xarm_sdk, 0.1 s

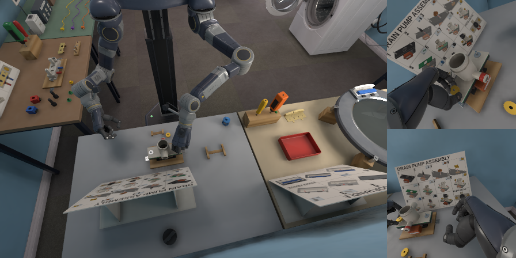R 488 -257 151, 28 68 -68, 93 -38 0, 16, tips 18 25 106, 17 69 108, 6 43 74, -10 40 66, -21 39 60. L 583 6 84, 1 0 -100, -86 50 -1, 15, tips 27 -32 123, 25 -67 126, 5 -55 124, -11 -43 56, -22 -42 51. Base. Camera 939 -21 863, -49 13 -86, 21 98 3
right.set_servo_cartesian([487.7, -257.3, 150.6, -179.9, -47.1, 67.7])
right.set_gripper_position(143)
right.move_thumb(17.5, 25.0, 106.4)
right.move_index(17.1, 68.9, 107.9)
right.move_middle(6.2, 43.4, 74.0)
right.move_ring(-9.6, 40.4, 65.7)
right.move_little(-21.4, 39.2, 59.5)
left.set_servo_cartesian([582.6, 5.6, 84.4, -179.6, 0.3, -120.2])
left.set_gripper_position(129)
left.move_thumb(27.4, -31.6, 123.3)
left.move_index(24.9, -66.8, 126.1)
left.move_middle(4.6, -55.4, 123.6)
left.move_ring(-10.6, -42.9, 55.8)
left.move_little(-21.9, -41.6, 50.5)
base.move(0.0, 0.0, 0.0)

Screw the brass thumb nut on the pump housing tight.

right.set_servo_cartesian([487.5, -257.6, 150.6, -179.9, -47.1, 67.7])
right.set_gripper_position(146)
right.move_thumb(17.4, 25.0, 106.7)
right.move_index(17.1, 68.8, 108.0)
right.move_middle(6.2, 43.5, 73.7)
right.move_ring(-9.7, 40.3, 65.5)
right.move_little(-21.2, 39.2, 59.5)
left.set_servo_cartesian([582.1, 4.7, 84.5, -179.7, 0.3, -120.4])
left.set_gripper_position(193)
left.move_thumb(25.4, -27.6, 123.3)
left.move_index(24.9, -70.8, 126.1)
left.move_middle(4.6, -61.5, 123.6)
left.move_ring(-10.2, -42.4, 56.2)
left.move_little(-21.5, -41.6, 50.5)
base.move(0.1, 0.0, 0.0)
